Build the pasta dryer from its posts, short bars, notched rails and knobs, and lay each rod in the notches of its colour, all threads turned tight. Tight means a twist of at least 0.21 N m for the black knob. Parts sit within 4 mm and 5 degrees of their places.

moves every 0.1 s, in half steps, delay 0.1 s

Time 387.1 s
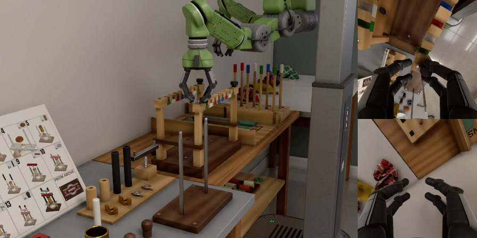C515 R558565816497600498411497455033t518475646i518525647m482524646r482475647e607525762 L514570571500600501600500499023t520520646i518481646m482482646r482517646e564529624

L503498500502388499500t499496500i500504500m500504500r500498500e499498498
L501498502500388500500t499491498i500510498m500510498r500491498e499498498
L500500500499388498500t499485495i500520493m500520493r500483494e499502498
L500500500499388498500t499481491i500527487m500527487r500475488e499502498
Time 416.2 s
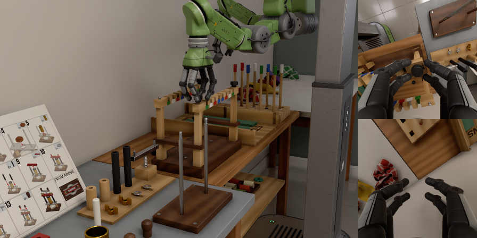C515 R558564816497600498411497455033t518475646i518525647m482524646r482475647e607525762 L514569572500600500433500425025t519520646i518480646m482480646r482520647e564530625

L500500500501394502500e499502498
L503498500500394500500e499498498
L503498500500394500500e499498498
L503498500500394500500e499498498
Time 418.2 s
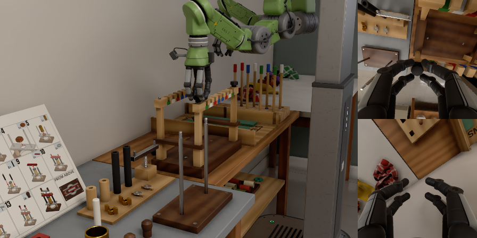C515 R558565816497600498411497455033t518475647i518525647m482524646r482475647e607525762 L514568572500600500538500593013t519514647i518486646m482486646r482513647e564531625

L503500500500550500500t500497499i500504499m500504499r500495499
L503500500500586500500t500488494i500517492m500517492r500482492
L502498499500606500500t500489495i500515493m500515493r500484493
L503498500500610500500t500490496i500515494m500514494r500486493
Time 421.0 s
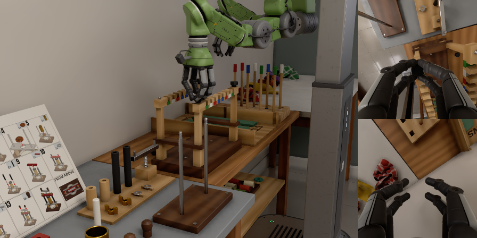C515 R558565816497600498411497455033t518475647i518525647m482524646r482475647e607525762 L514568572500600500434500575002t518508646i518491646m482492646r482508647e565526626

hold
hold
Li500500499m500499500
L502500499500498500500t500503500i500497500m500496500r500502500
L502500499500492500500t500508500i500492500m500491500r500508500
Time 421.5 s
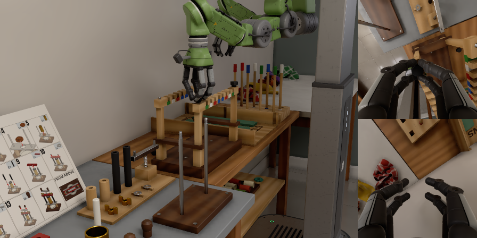C515 R558565816497600498411497455033t518475646i518525647m482524646r482475647e607525762 L514568572500600500438500579002t518508646i518491646m482492646r482508647e565526626

L503500500500482500500t500511500i500490500m500489500r500511500
L503500500500448500500t500509500i500491500m500491500r500510500
L503498500500414500500
L502498499500396500500
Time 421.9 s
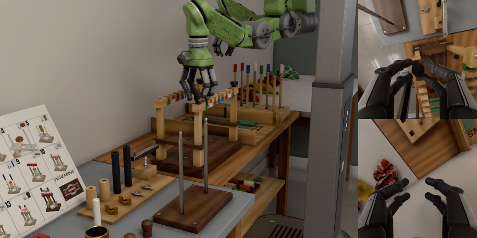C515 R558565816497600498411497455033t518475646i518525647m482524646r482475647e607525762 L514569572500600500420500559023t518519646i518481646m482481646r482519647e565527626

L502498499501394502500
L502498499501394502500e499510498
L502498499500394500500
L503498500500394500500e499502498
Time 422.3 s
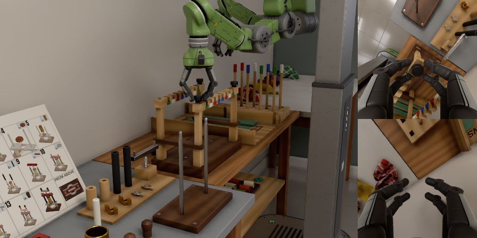C515 R558565816497600498411497455033t518475646i518525647m482524646r482475647e607525762 L514569572500600500401500486025t518520646i518479646m482480646r482520647e565530625

L503500500500394500500e500498500
L503500500500392500500e500498500
L503500500500392500500e499500498
L503498500500394500500e499498498
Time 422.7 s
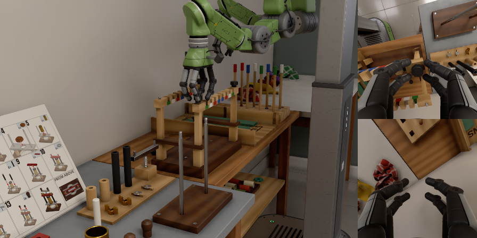C515 R558565816497600498411497455033t518475647i518525647m482524646r482475647e607525761 L514569572500600500440500420025t518520646i518479646m482480646r482520647e565531625

L503498500500394500500e499498498
L502500499500394500500e498500497
L502500499501394502500e498500497
L503500500501392502500e499498498
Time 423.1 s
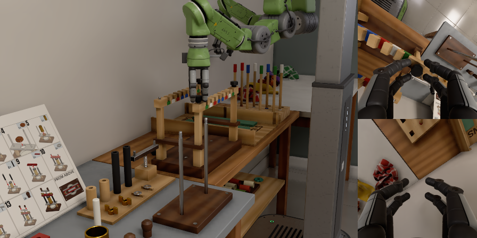C515 R558565816497600498411497455033t518475647i518525647m482524646r482475647e607525761 L514569572500600500512500401025t518520646i518479646m482480646r482520647e564531625

L503498500500392500500e499498498
L503498500500394500500e499502498
L503500500501394502500e499500498
L503500500501392502500e499500498
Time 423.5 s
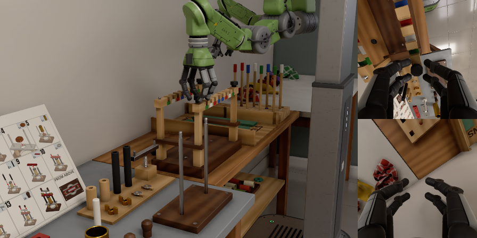C515 R558565816497600498411497455033t518475646i518525647m482524646r482475647e607525762 L514569572500600500579500438025t518520646i518479646m482480646r482520647e564531625

L502498499500394500500t500498500i500502500m500502500r500498500e499498498
L502498499500394500500i500504499m500504499r500495498e499500498
L503498500500394500500t500491497i500513496m500513496r500486495e499500498
L503500500501394502500t500497500i500503500m500503500r500497500e499500498
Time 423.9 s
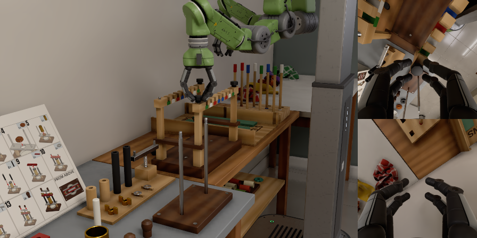C515 R558565816497600498411497455033t518475646i518525647m482524646r482475647e607525762 L514569572500600500599500512021t518518646i518482646m482483646r482517646e564531625

L503500500501400502500t500496499i500505499m500504499r500496499e499500498
L503500500500436500500t500490496i500514494m500514494r500486494
L503498500500476500500t500498501i500501502m500501502r500500502
L502498499500500500500t500501502i500494503m500498503r500505503
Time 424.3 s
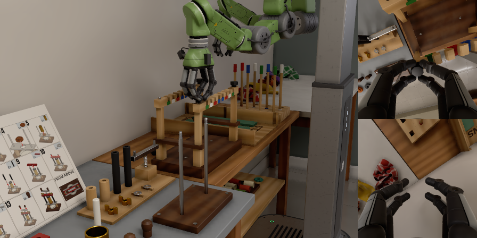C515 R558565816497600498411497455033t518475646i518525647m482524646r482475647e607525762 L514569572500600500577500563001t518509643i518492643m482493642r482507642e564531625

L502498499500512500500t500501503m500498504r500509504
L503500500500548500500t500499500i500503499m500502499r500498500
L503500500500586500500t500489495i500520492m500517492r500481492
L503500500500604500500t500480489i500533482m500529482r500468482
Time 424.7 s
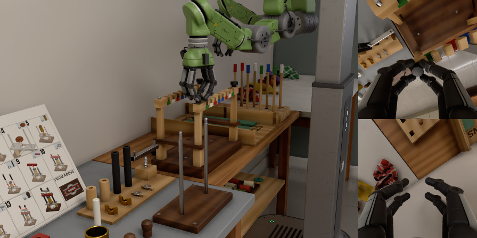C515 R558565816497600498411497455033t518475647i518525647m482524646r482475647e607525762 L514569572500600500590500544006t519510646i518489646m482491646r482512646e564530625

L503498500498608501500t500481489i500529483m500528483r500471483
L503496500498610501500t500485492i500523487m500523486r500476486e502494503
L503496500500610500500t500487494i500520490m500520489r500479489e499502498
L502496499500608500500t499504503i500495503m500495503r500503503
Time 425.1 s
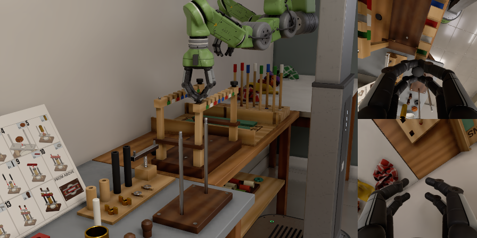C515 R558565816497600498411497455033t518475647i518525647m482524646r482475647e607525762 L514569572500600500594500467000t519506644i518496643m482496644r482506644e565528626

L502498499500608500500t499501501i500501500m500502500r500498500e500498500
L503498500500608500500t499493497i500511495m500511495r500488495e501500502
L503500500500610500500t500491496i500514494m500513494r500485493e501502502
L502500499500610500500t500494497i500510496m500509496r500489495e501500502
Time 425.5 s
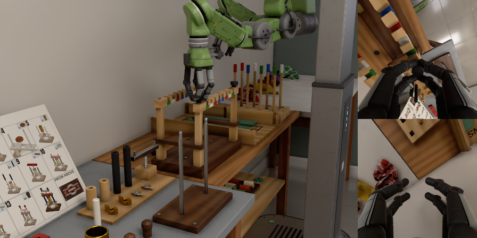C515 R558565816497600498411497455033t518475647i518525647m482524646r482475647e607525762 L514569572500600500543500410000t519507645i518494645m482495645r482507645e565527626

L502500499500608500500t500496499i500506498m500506498r500492497e501502502
Re500498500 L503500500500608500500t499498499i500504498m500503498r500495498e500506500
L503500500500608500500t499499500i500502499m500502499r500497499
L502500499500610500500i500501500m500501500r500498500
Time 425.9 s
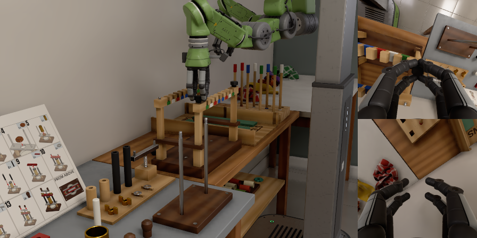C515 R558565816497600498411497455033t518475647i518525647m482524646r482475647e607525762 L514569572500600500466500406000t519507646i518494645m482494645r482507645e565528626

L502500499498610501500t499500500i500501500m500500501r500499500
L503500500498610501500t500501500i500500501m500499500
L503500500500608500500m500499500
L502502499500608500500i500499500r500499500
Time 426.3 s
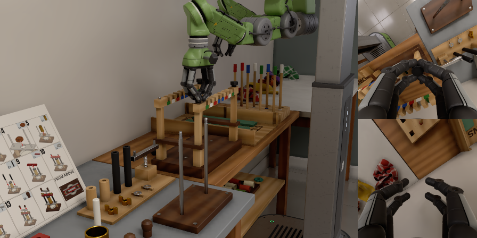C515 R558565816497600498411497455033t518475646i518525647m482524646r482475647e607525762 L515569572500600500409500459000t519508646i518493646m482494645r482508646e566524626

L502502499500608500500r500501500
L503500500500610500500m500499500
L503500500500610500500m500499501
L502500499500608500500i500501500r500498499
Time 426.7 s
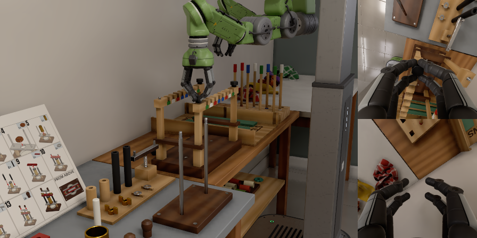C515 R558565816497600498411497455033t518475646i518525647m482524646r482475647e607525762 L515569572500600500407500536000t519508646i518492646m482493645r482509646e566523626

L502500499500602500500t500499500i500503499m500502500r500496499
L503500500501566502500i500504499m500504499
hold
Li500503499m500502499r500497499
